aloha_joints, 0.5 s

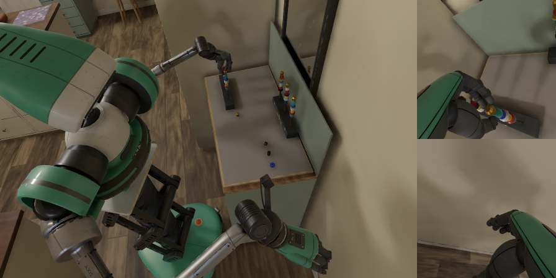R joints 70 41 -57 95 -131 83 -136, 578 -173 1158, 0 0 -100, 100 0 0, 96, tips 15 -12 123, 21 106 124, 4 106 125, -13 107 122, -28 104 102. L joints -41 37 60 119 33 -82 42, 230 633 1047, 1 0 -100, -44 -90 0, 18, tips 15 -30 124, 24 -64 125, 6 -64 125, -10 -40 66, -22 -39 59. Torso joints 393. Base. Camera 505 -377 1865, -25 57 -78, 96 22 -14
[-0.712, 0.648, 1.044, 2.071, 0.583, -1.427, 0.730, 0.19, 0.015, -0.030, 0.124, 0.024, -0.064, 0.125, 0.006, -0.064, 0.125, -0.010, -0.040, 0.066, -0.022, -0.039, 0.059, 1.224, 0.723, -0.996, 1.663, -2.280, 1.452, -2.377, 1.00, 0.015, -0.012, 0.123, 0.021, 0.106, 0.124, 0.004, 0.106, 0.125, -0.013, 0.107, 0.122, -0.028, 0.104, 0.102, 0.393, 0.000, 0.000, 0.000]

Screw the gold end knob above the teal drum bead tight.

[-0.638, 0.744, 0.919, 2.054, 0.401, -1.673, 1.157, 0.19, 0.015, -0.030, 0.125, 0.024, -0.064, 0.125, 0.006, -0.063, 0.125, -0.010, -0.040, 0.066, -0.021, -0.039, 0.059, 1.224, 0.723, -0.995, 1.663, -2.279, 1.452, -2.377, 1.00, 0.015, -0.012, 0.123, 0.021, 0.106, 0.124, 0.004, 0.106, 0.125, -0.013, 0.107, 0.122, -0.028, 0.104, 0.102, 0.393, 0.000, 0.000, 0.000]
